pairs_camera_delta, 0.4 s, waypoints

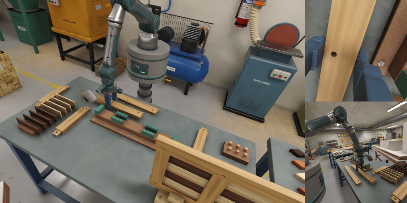R -275 27 1121, -11 77 63, -42 53 -73, 49. Base. Camera 1535, 10 -77 -63

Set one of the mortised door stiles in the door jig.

position x=+53 y=-20 z=-86 rotation rx=+0.4 ry=+0.2 rz=-0.1 grip=-13 | base forward=+0 left=+0 turn_left=+0.0
